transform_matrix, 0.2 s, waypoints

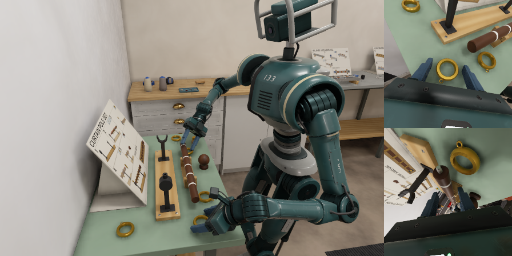R 395 -105 65, 49 68 -55, -75 0 -66, 46. L 408 294 17, 57 -51 -64, -66 -75 1, 72. Base. Camera 518 833 605, -14 -89 -43, -99 16 -1
right matrix: 0.450 -0.748 0.489 0.395 -0.736 0.000 0.677 -0.105 -0.506 -0.664 -0.550 0.065; gripper: 0.046
left matrix: 0.483 -0.662 0.572 0.408 -0.422 -0.749 -0.511 0.294 0.767 0.005 -0.642 0.017; gripper: 0.072
base: 0.000 0.000 0.000

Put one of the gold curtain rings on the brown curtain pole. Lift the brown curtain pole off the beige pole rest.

right matrix: 0.450 -0.748 0.489 0.407 -0.736 0.000 0.677 -0.105 -0.506 -0.664 -0.550 0.050
left matrix: 0.483 -0.662 0.572 0.408 -0.422 -0.749 -0.511 0.294 0.767 0.006 -0.641 0.016
